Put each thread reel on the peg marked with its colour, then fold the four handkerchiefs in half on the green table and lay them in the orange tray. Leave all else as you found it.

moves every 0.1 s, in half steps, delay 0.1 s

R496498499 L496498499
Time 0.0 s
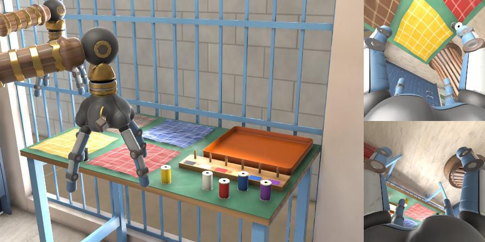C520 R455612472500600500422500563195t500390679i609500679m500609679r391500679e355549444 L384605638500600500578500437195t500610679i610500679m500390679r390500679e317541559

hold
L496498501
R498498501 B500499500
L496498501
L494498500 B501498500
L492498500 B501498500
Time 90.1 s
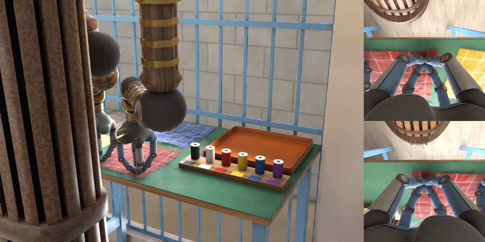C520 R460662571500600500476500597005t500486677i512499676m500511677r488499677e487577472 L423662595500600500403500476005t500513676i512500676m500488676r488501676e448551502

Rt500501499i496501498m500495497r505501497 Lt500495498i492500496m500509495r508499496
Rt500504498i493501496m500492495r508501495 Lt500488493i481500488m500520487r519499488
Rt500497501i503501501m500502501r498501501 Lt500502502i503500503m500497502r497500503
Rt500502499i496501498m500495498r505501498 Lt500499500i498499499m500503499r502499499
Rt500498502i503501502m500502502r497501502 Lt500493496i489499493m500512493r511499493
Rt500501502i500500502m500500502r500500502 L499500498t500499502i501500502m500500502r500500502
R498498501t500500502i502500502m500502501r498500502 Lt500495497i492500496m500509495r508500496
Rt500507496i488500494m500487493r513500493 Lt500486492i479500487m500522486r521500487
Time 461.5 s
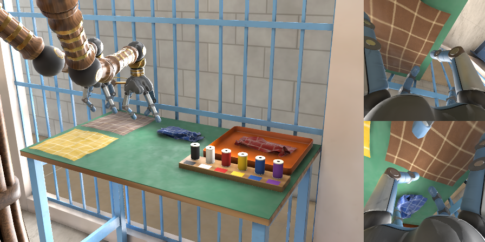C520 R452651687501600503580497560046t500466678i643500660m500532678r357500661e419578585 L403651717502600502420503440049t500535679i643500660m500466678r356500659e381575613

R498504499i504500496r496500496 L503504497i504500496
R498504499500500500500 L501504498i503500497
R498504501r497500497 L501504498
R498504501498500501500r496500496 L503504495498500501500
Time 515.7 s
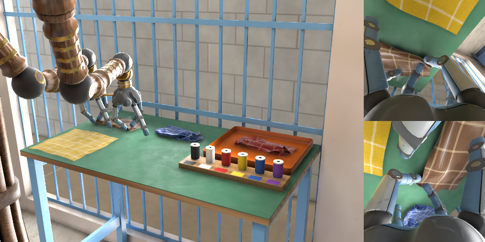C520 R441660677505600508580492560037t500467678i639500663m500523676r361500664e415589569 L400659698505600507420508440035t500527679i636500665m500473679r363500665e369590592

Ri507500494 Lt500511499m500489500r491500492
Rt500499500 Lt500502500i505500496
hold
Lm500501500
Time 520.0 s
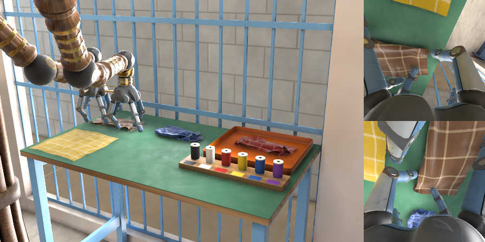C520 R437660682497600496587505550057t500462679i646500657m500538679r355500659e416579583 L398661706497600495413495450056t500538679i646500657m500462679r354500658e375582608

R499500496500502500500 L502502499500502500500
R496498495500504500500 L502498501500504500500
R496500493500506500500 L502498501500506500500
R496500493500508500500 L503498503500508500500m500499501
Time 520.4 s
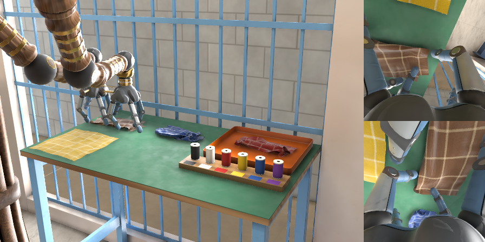C520 R437661681497600496588505547057t500462679i646500657m500538678r355500659e415579582 L398661707497600495412495453055t500538679i646500657m500463678r354500658e375582609

R495498491500510500500 L505498503500510500500
R495498491500510500500 L505498503499510498500
R495500491500510500500 L505498505501508498500m500498501
R496498493499508498500 L505498505502510499500
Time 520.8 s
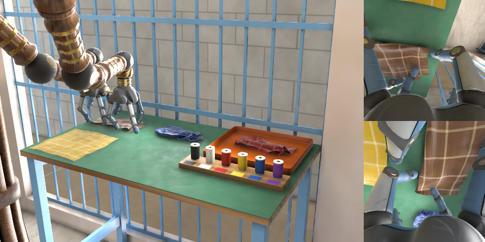C520 R435661680497600496591504540057t500462679i646500657m500539679r355500659e414581581 L399661708498600495409496459055t500538679i646500657m500464679r354500658e375581610

R494498491499508498500e491498505 L505498505500510500500m500497501
R494498491500510500500m500499500 L505498505500508500500
R494498493500510500500 L505498503500508500500
R496498493500510500500 L505498503500510500500
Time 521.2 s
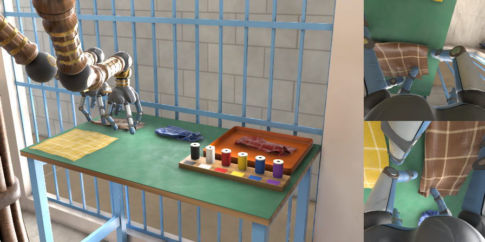C520 R434661679498600496594504533057t500462679i646500657m500538679r355500659e412581580 L400661710497600495406496466055t500538679i646500657m500463679r354500658e375580612

R496498493500508500500 L505498505500510500500
R496500493500508500500 L504498505500510500500
R495500491500510500500 L503500503500508500500e508488514
R495498491500510500500 L505500503500508500500m500498500
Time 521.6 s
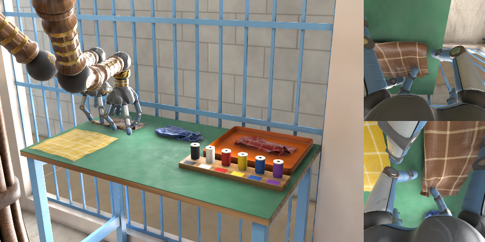C520 R433661678497600496596504526056t500462679i646500657m501538678r355500659e411582578 L401661711497600495404496473055t500538679i646500657m500463679r354500658e375579614

R496498493498508501500 L505498503500510500500
R496498493498508501500 L505498505500510500500
R494498493500510500500 L505498505500508500500
R494500491500510500500 L504498505500508500500
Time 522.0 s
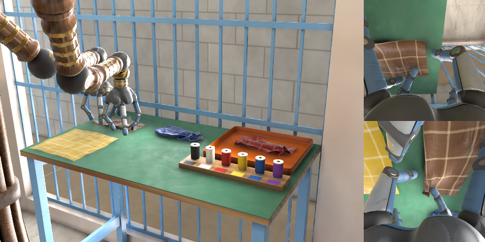C520 R432661676497600496598504519056t500462679i646500657m501538678r355500659e411583578 L403661713497600495402496481056t500538679i646500657m500462679r354500658e376578616

R496498493500508500500 L503498503502508499500
R498498494
R499498496500502500500m498500501 L501498498500502500500
hold
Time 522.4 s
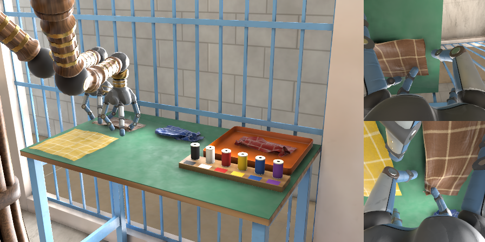C520 R432661676497600496599504516056t500462679i646500657m501538679r355500659e410583577 L403661713497600496401496485057t500538679i646500657m500461679r354500658e376578617

hold
Lm500501500
hold
R499496496 L499494496
R499490498502500499500 L499488496
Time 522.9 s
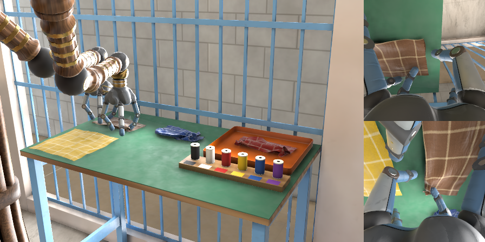C520 R431660676497600495599504516056t500462679i646500657m499538679r355500659e410583577 L403661713497600496401496485056t500538679i646500657m500462679r354500658e376577616

R502484499 L499482496501500498500
R501480498502500499500t500502500m501499499 L501478496t500498500m500502500
R503482497501496498500t500503499i498500501m501494498r499500499 L500482494502496499500t500496498i499500501m500505498r501500501
R505486496501492498500t500502500i499500500m501497499 L497486490502492499500t500498500i500500501m500502500r500501500
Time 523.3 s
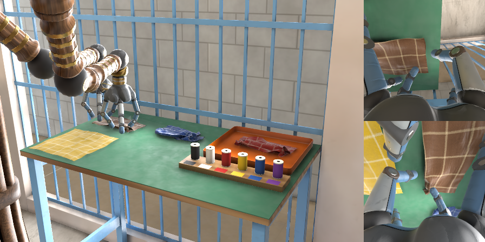C520 R432657676498600497599502517053t500464678i645500658m500536679r355500659e410584576 L403657713498600497401498483052t500536678i646500657m500464678r354500658e376578615

R507492494502488499500t500502499m500496499 L493492483502488499500t500497499m500504499r501500500
R508498492502484499500t500507497i497500503m500490496r501500501 L494496479502484499500t500492497i495500505m500511496r503500503
R508498492502482499500t500500501i501500499m500501500r498500498 L494498477502482499500t500498501i499500500m500502501r499500499
R509496494502482499500t500504499i498500502m500494498r500500499 L494496477502482499500t500496499i499500501m500506498r499500499
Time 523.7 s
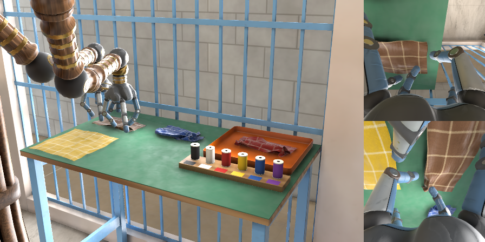C520 R434656675499600498596501528041t500468677i644500659m500529676r357500660e411585574 L402656709499600498404499472039t500530677i643500661m500471676r357500660e375581609

R509498494500482500500t500498502i502500498m500503503r497500497 L492496477500482500500t500503502i503500497m500496502r497500497
R508498492500482500500t500501501m500502502r497500497 L494498477500482500500t500499500i501500499m500502500r499500499
R508498492502484499500t500505498i499500501m500494498r497500497 L494500479502482499500t500492496i497500502m500512495r504500503e505504482
R508498492502484499500t500501501i501500499m500499501r496500496 L494498479502482499500t500497501i503500497m500502502r499500499
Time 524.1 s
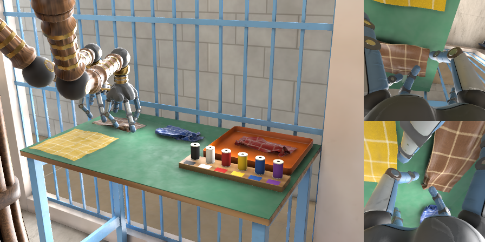C520 R435656674500600499591501541041t500469678i645500658m500530678r359500662e412587573 L400656705500600499409499459035t500528677i641500662m500473676r356500659e375584604

R508498492502482499500t500500501m500500501 L494496477500482500500t500500501i504500496m500500501r499500499
R509498494502482499500t500506498i498500502m500491496r497500497 L494498477500484500500t500494498i503500497m500508496r503500502
R509500494502486499500t500502500i501500500m500500501r495500495 L495502481500488500500t500501500i505500495m500500501r498500499
R505504495500492500500t500504498i499500501m500494497r495500496 L496506486500490500500t500495498i504500497m500508497r502500502
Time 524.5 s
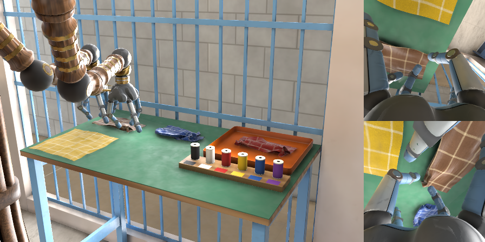C520 R437656673500600500585500553031t500473677i645500659m500524676r360500663e413588571 L399656700500600500415500448025t500524676i639500664m500479675r357500660e374586599

R501510496500496500500t500509496i493500506m500488494r498500499 L496510493t500504503i507500494m500493504r497500497
R499514498t500498502i501500499m500504502r495500496 L499514496i505500496
R499514498t500495503r496500496 L499516498i504500497
R499514498m500510505 L499514496
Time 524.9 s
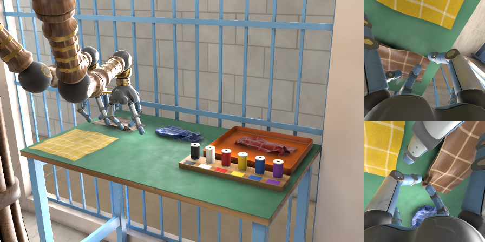C520 R438659673500600500584500554032t500473678i644500659m500525677r356500659e414588571 L399659700500600500416500446034t500527679i645500659m500474678r355500658e373586599

R501510498 L499510496
R501506498 L499506498
R499502498 L499502498
hold
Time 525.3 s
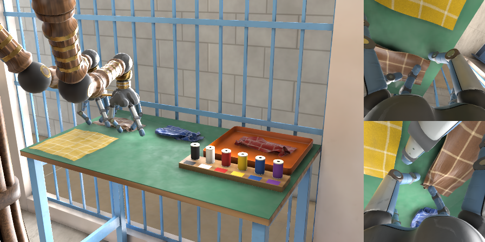C520 R438661673500600500584500554038t500471679i646500658m500528679r354500658e414588571 L399661700500600500416500446035t500528679i646500658m500473679r354500657e372587599

R499500496
hold
Rt500502500m500498500 Lt500499500
R502500499t500504499i499500501m500495498r501500501 Lt500496498i499500501m500505498r501500501
Rt500502500i501500500m500498500r499500500 L502498499t500498500i501500500m500502500r499500500
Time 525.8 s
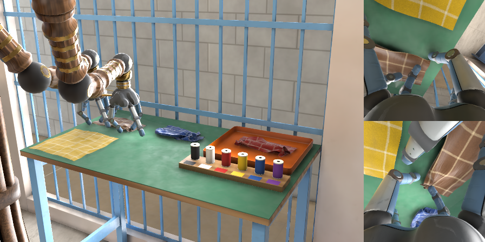C520 R438661673500600500584500554036t500472679i646500658m500528679r354500658e414588571 L399661700500600500416500446034t500527679i646500657m500473679r354500657e372587599

R502500499t500503498i499500501m500495498r500500501 L504498501t500497499i499500501m500505498r500500501
R504498501t500509496i496500504m500487494r506500505 L504498501t500491496i495500505m500513494r506500505
R504498501t500503501i499500500m500498501r501500500 L502498499t500497501i499500500m500502501r501500501
R504498499t500502499i500500499m500496498r501500501 L502498499t500497499i500500499m500505498r502500501
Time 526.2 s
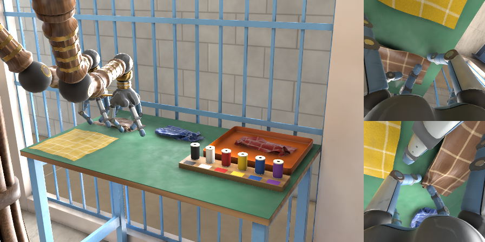C520 R439661673500600500584500554020t500479676i643500660m500519675r357500660e414588571 L399661700500600500416500446018t500520676i643500661m500482675r357500660e373586599

R504498499t500496502i503500497m500505503r496500497 L502498499t500504503i504500496m500495504r497500497
R504498501t500502501m500500502 L504498499t500498501m500500502
Rt500501502 L504498499t500496498i500500501m500504498r500500501
R502498501t500504501m500498502 L504498499t500499500i501500500m500500501r499500499
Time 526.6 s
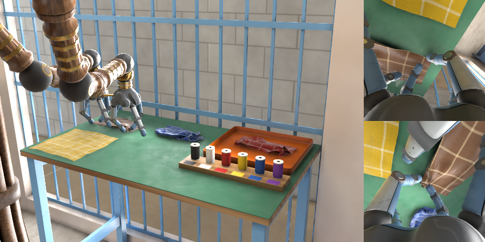C520 R439661674500600500584500554021t500479679i646500657m500520678r354500657e415587572 L400661701500600500416500446018t500519678i646500657m500481678r355500658e373586600

R502498501t500504500m500497501 L502498501t500500501m500501500
R504498501t500510495i497500503m500488494r502500502 L502498501t500495498i498500502m500508496r503500503
Rt500519489i493500506m500475484r506500505 L504498499t500500501i500500499m500500501r499500499
R502498499t500523485i492500506m500469477r509500508 L504498499t500497501m500501502
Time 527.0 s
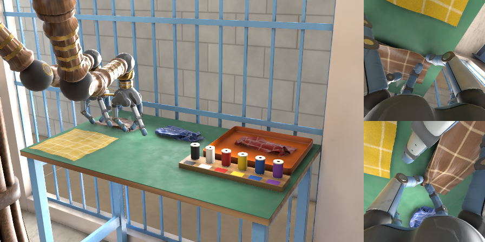C520 R440661674500600500584500554005t500487676i645500659m500512675r355500658e415587573 L401661701500600500416500446011t500516677i644500659m500486676r355500659e374585600

R502498499t500517489i492500506m501475482r508500507 L504498499i502500498m500499503
R504500501i492500506r508500506 L504498499t500496501m500503501
R504498501i492500505r508500506 L504498501t500495500m500504500
R504498501i492500505m501476482r506500504 L505496503t500494500m500505500
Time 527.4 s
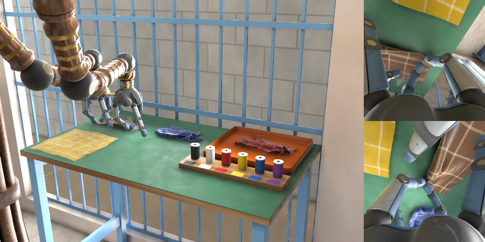C520 R441661675500600500584500554000t500490675i634500667m499509674r367500668e415586573 L402661701500600500416500446009t500514679i642500661m500486679r359500662e374585601

R504498499i492500505 Lt500494499m500505500
Ri492500505 Lt500494500m500505500
Ri491500505 Lt500495500m500506501
R499500498i491500504r497500498 Lt500494501m500507502
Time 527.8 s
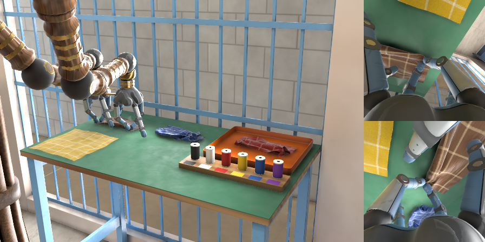C520 R441661675500600500584500554000t500490675i624500673m499509674r375500673e415586573 L402661702500600500416500446000t500507680i643500660m500490680r359500662e375584601

Ri493500503 Lt500494500m500508500
Lt500486492i501500499m500519490r497500497
Lt500475485i498500502m500534479r501500500
Ri499500501 Lt500468479i494500505m500543469r504500503
